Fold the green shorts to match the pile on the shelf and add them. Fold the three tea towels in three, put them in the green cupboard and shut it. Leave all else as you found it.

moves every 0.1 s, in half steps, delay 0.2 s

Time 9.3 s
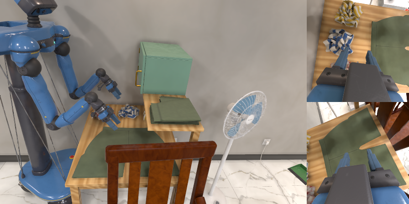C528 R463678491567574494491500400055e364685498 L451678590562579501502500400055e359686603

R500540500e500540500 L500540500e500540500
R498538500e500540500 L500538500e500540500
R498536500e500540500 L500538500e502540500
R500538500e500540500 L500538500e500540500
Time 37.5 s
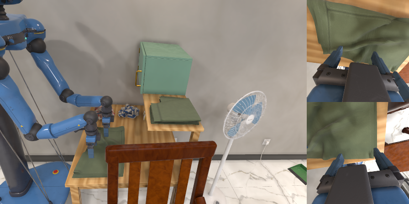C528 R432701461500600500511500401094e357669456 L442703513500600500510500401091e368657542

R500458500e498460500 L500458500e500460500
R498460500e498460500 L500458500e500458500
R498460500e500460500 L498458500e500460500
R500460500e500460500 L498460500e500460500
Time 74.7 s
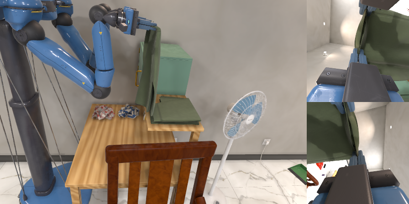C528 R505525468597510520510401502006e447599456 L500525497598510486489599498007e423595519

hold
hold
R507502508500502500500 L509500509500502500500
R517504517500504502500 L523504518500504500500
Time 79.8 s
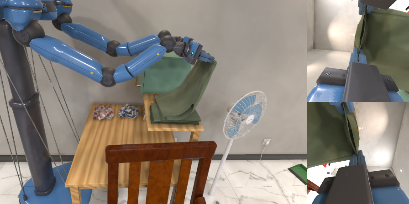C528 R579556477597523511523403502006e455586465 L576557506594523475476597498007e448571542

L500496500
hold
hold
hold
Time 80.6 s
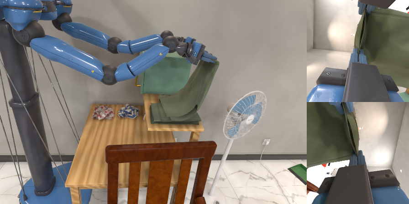C528 R581556477597523511523403502006e456584465 L578557506594523475476597498007e449566542

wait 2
R498500498 L498500500
R498510498 L496510500
R496524498500500502500 L494524498
R492538497 L494538496500498502500
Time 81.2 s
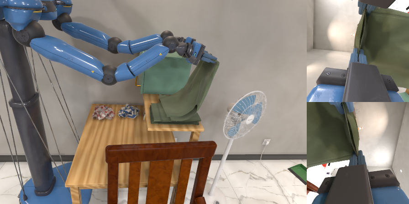C528 R581557477597523511523403502006e456584465 L578558506594523475476597498007e449567542

R490548495500502502500 L492548497
R490554495 L490554497500500502500
R490554497500500502500 L488554497
R490554495 L488552497500500502500
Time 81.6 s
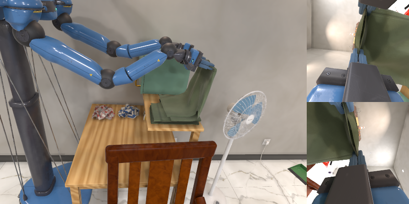C528 R579566476596525510525403502006e453589465 L577567505594524476474597497007e448571541

R488552495498500502500 L488554495
R482550495498500502500 L482552495500500502500
R475550494500500502500 L476550496500500502500
R469546494500500504500 L467544494500500504500
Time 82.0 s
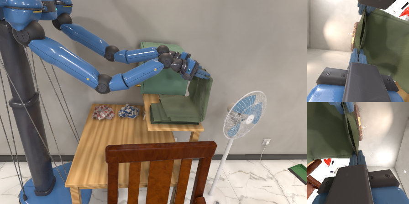C528 R577578475596527510527404503006e449596464 L574579504593526475473596497007e445578541

R463542495 L462540495
R460538495500500502500 L460538495498500502500
R458538495500500504500 L460540495498500504500
R460538495 L460538495
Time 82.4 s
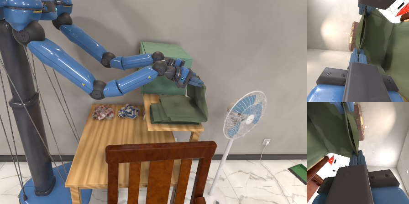C528 R570589474595529510529404503006e443604463 L567589503593528475471596497007e439589542

R461540495500500504500 L460538495500500504500
R459540493498500504500 L460540495
R459538493 L460538495500500502500
R460540495500500504500 L460538495500500504500
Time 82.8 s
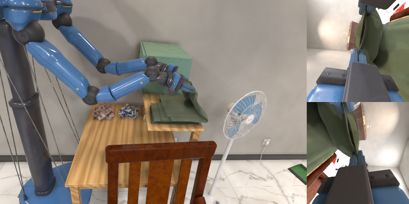C528 R561597473594532510531405503006e434612462 L558598502592530475468595497007e432600542

R460538495 L460538495
R460538495500500504500 L460540495500500504500
R460540495498500504500 L460538497500500504500
R460538495498502504500 L460538497498500504500
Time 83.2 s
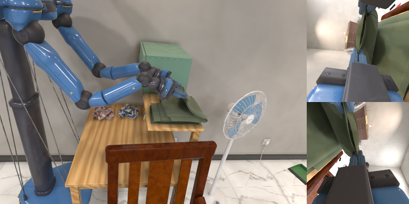C528 R552606472594534510534406503006e426619461 L549607501591532475466594497007e424608543

R460538495500502504500 L460540495498500504500
R460538497500500504500 L460538495500500504500
R460538495498500504500 L458538497500500504500
R460538495498500504500 L458538495500498504500
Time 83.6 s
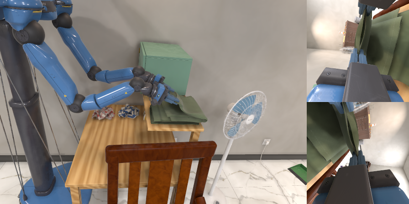C528 R543615471593537510536407504006e416624461 L540616500590535475463593496007e417615544

R461538495500500504500 L461536495500500504500
R468530496500500504500 L470530498500500504500
R478520498 L478522498
R488510499 L488510499
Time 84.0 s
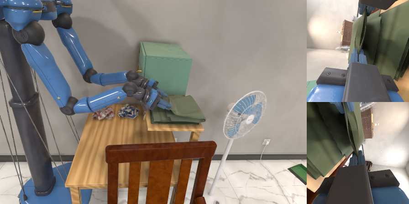C528 R534624470591540510539408504006e407628460 L532624499589538475460592496007e409620546

L496504500
hold
R500500500
hold
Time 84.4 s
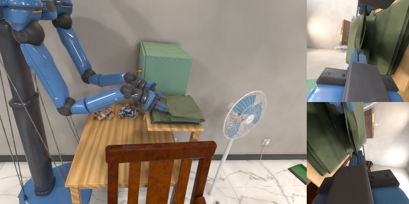C528 R532626470591540510540408504006e404630460 L529627499589538475460591496007e406622546

L498498500
R496502500 L494500500
R492506499 L490506501498500502500
R486512499 L486512499
R480516500 L482516499500500500500
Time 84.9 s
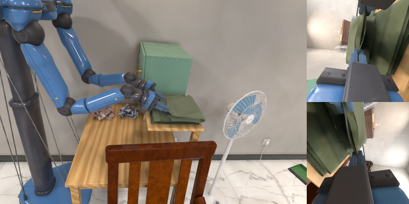C528 R532626470591540510540408504006e404630460 L529627499589538475460591496007e406622546

R478518500 L478518500
R478518500 L478518502
R478518500 L478518502
R478520500 L478520500
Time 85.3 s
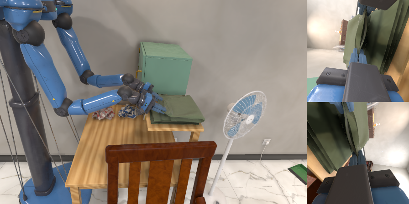C528 R529630470591540510540408504006e399631460 L525630499589538475459591496007e403624547

R482516501 L482516499
R486512501 L486512501
R492506501 L492506501
hold
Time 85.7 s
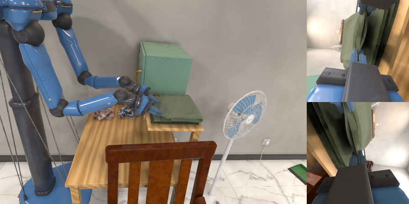C528 R524634470591540510540408504006e394632460 L521634499589538475459591496007e398626549

L498500500
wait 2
R494498498 L492498501
R488496497500500500518 L486496499500500500517
R486492499500500496500 L486492499500500496500
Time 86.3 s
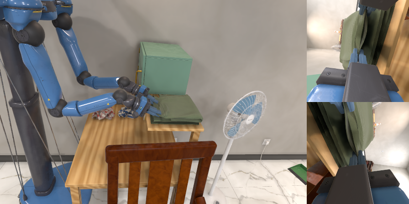C528 R523635470591540510540408504006e393633460 L520635499589538475459591496007e398626549

R488488499502500494500 L490488499502500494500
L494490498502500496500
R500498500500500498500
hold
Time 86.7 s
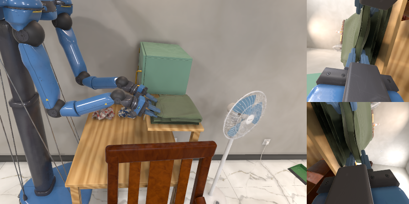C528 R520633469592537510537407504024e390633459 L517633498590536475462592496024e395628550

R498500500
R492500499 L494500500500500498500
R484498499 L484500499
R474498498500500498500 L474498498
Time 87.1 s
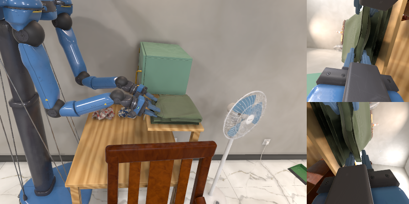C528 R521633469592537510537407504024e389633459 L517633498590536475462592496024e395628550

R468496496 L466498497500500498500
R463498495500500498500 L464498497
R465496495502500496500 L464496497500500498500
R468496496 L466496499500500498500
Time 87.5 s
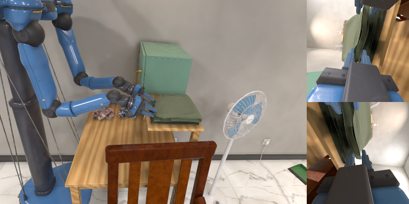C528 R516633469593536510536407504024e384634459 L512633498591534475464593496024e391629551

R466496497500500498503 L466496501500500498503
R457494493498500504500 L458494505500500502500
R449490490499500510504 L448488508499500508505
R443484490499500512500 L441484513499500514500
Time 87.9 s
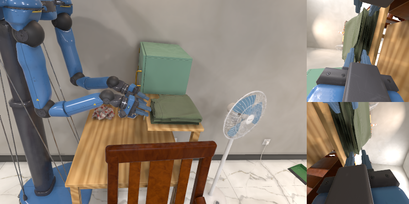C528 R508632468593534510534406504024e376634459 L504633498591533475465594496024e385631553

R443482490499500514500 L441482517499500516500
R455486491499500512500 L451484514499500512500
R469490492499500508500 L467490511499500508500
R486494495498500506500 L484496505
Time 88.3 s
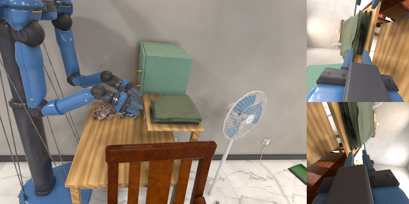C528 R494629465589544510543410504028e368634458 L491629501587542475456590495029e377633557

R498500498500500502503 L498498500500500502500
hold
hold
hold
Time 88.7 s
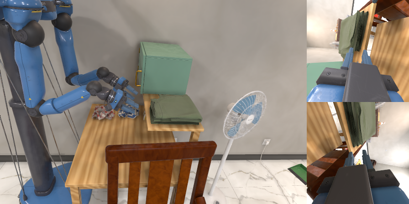C528 R491628465588547510546411505028e367634458 L487628502586544475453588495029e376633558

hold
hold
hold
hold
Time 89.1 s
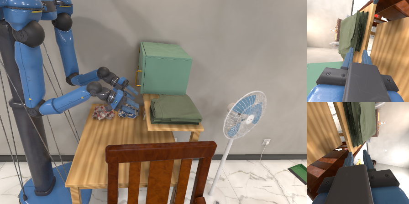C528 R491628465588546510546411505031e367634458 L487628502586544475453588495029e376633558

B498502500
B492509500
B484518500
B477525500
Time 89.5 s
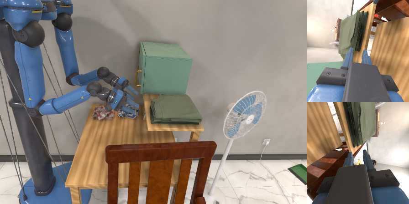C528 R491628465588547510546411505031e367634459 L487628502586545475453588495029e376633558

B473530500
B472532500
B475529500
B480523501
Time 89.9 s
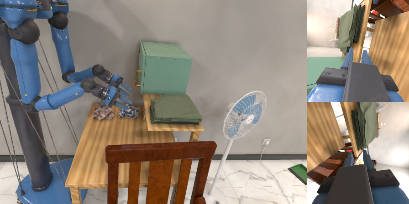C528 R479628476588546510546411505031e357634468 L475628513586544475453588495029e366633567

B486516500
B494507500
hold
hold
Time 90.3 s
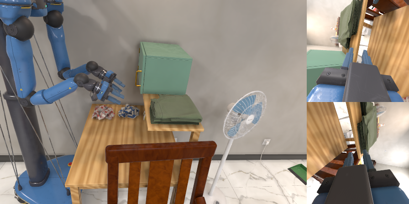C528 R469627485588546509546411505031e346634478 L465628523586544474453588495029e355633577

hold
R498498502 L498500502
hold
hold
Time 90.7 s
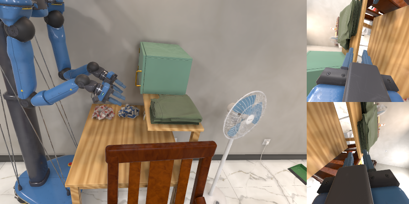C528 R471628484588547510546411505031e346634478 L467628521586545475453588495029e355633577

hold
hold
hold
R502502498 L502502498
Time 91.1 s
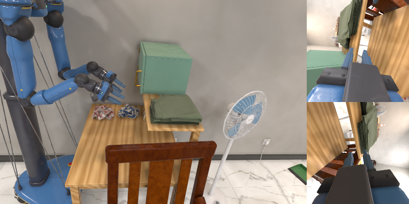C528 R470628485588546510546411505031e346634478 L466628522586544475453588495029e355633578

R500510500e500510500 L500510500e500510500
R498522502e500526500 L498524502e500526500
R498536502e500538500 L498536502e500538500
R500546500e496540500 L500546500e498542502
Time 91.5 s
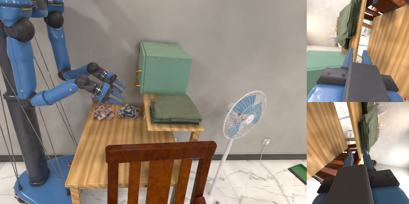C528 R471630484588546510546411505031e346635478 L467630521586544475453588495029e355634578

R500550500e496540500 L500548500e496540502
R500546500e496540500 L500546500e498540502
R500542500e500540500 L500540500e500540500
R500538500e500540500 L500538500e500540500
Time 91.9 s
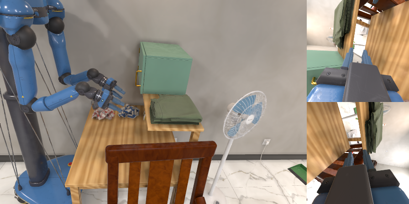C528 R470640485588546510546411505031e345643478 L466641522586544475453588495029e354643578

R500536500e500540500 L500536500e500540500
R500536500e502540500 L500536500e500540500
R500538500e500540500 L500538500e500540500
R500540500e500540500 L500540500e500540500
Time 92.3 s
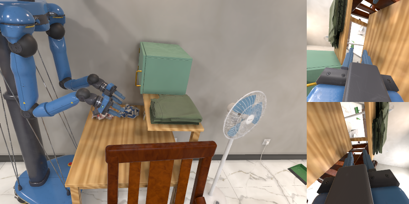C528 R470650485588546510546411505031e345655478 L467651522586544475453588495029e354654578

R500538500e500540500 L500538500e500540500
R498534500e502540500 L498534500e502540500
R498524500e506540500 L498524500e504538498
R500512500e506524500 L500512500e504522498
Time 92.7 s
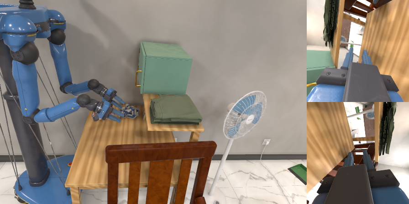C528 R470659484588546510546411505031e345664478 L467659522586544475453588495029e354663578

hold
hold
hold
hold
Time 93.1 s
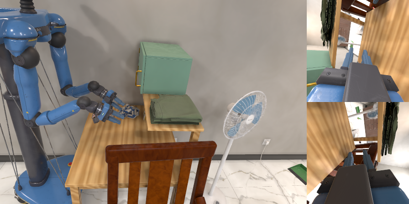C528 R471660484588546510546411505031e346667478 L467660522586544475453588495029e355666577

R499494508506502500500 L493508511498494504503
R499490516512504501500 L488516523495488508504
R498484526518504501500 L481524536491480513500
R499478534524506500503 L473532544489476517506
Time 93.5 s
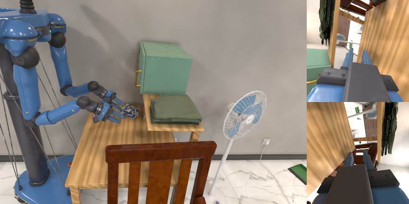C528 R470659486588546510546411501031e346667478 L466662523586546477451587493029e354666578

R499476536526506500500 L470534548489474519500
R499476536526506500504 L470534548489472519500
R499478536526506500500 L472534548489472519500
R499478536526506500505 L471536546489474519504
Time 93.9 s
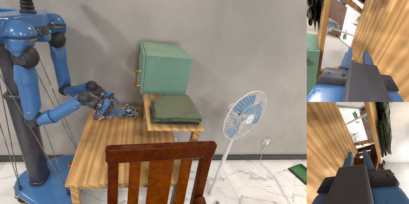C528 R470655493589544514546413483031e348667478 L460669533582555488443579476035e350667581

R499476536528506500500 L470536548489474519500
R499476536528506500500 L470534548489472519500
R499476536526508500500 L469534546490472521500
R501476538526508500500 L467534545490474521504
